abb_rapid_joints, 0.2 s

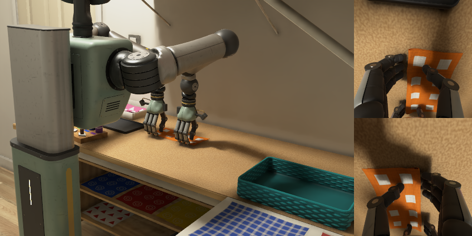R joints 105 18 -121 97 -62 10 -13, 534 -89 805, 2 0 -100, -100 0 -2, 39, tips 0 -29 145, 23 27 146, 0 28 147, -23 28 146. L joints 103 18 -117 96 -66 9 -13, 529 80 805, 1 1 -100, 100 0 1, 39, tips 0 30 145, 23 -28 146, 0 -28 146, -23 -28 146. Torso joints 649. Base. Camera -809 -1030 1373, 77 57 -28, 60 -80 3
T_ROB_R: MoveAbsJ [104.9,18.2,-120.5,96.7,-62.4,10.0,-12.8], vmax, fine, tool0;
T_ROB_R: g_MoveTo 39.1;
T_ROB_R: Set_thumb [0.0,-28.8,145.1];
T_ROB_R: Set_index [23.0,27.4,146.4];
T_ROB_R: Set_middle [0.0,28.1,146.6];
T_ROB_R: Set_ring [-23.0,27.9,146.4];
T_ROB_L: MoveAbsJ [102.8,17.5,-117.2,95.8,-65.9,9.0,-12.7], vmax, fine, tool0;
T_ROB_L: g_MoveTo 39.4;
T_ROB_L: Set_thumb [0.0,29.5,145.4];
T_ROB_L: Set_index [23.0,-27.8,146.3];
T_ROB_L: Set_middle [0.0,-27.5,146.5];
T_ROB_L: Set_ring [-23.0,-27.8,146.4];
Set_torso [649.0];
Set_base [0.0,0.0,0.0];

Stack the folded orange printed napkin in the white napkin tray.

T_ROB_R: MoveAbsJ [104.4,18.1,-120.7,96.4,-62.1,9.6,-12.9], vmax, fine, tool0;
T_ROB_R: g_MoveTo 39.3;
T_ROB_R: Set_thumb [0.0,-29.1,145.4];
T_ROB_R: Set_middle [0.0,28.3,147.3];
T_ROB_R: Set_ring [-23.0,27.5,146.4];
T_ROB_L: MoveAbsJ [102.4,17.4,-117.4,95.6,-65.6,8.7,-12.8], vmax, fine, tool0;
T_ROB_L: g_MoveTo 39.2;
T_ROB_L: Set_thumb [0.0,29.5,145.5];
T_ROB_L: Set_index [23.0,-27.9,146.3];
T_ROB_L: Set_middle [0.0,-27.6,146.4];
T_ROB_L: Set_ring [-23.0,-27.3,146.3];
Set_base [0.0,0.1,0.0];
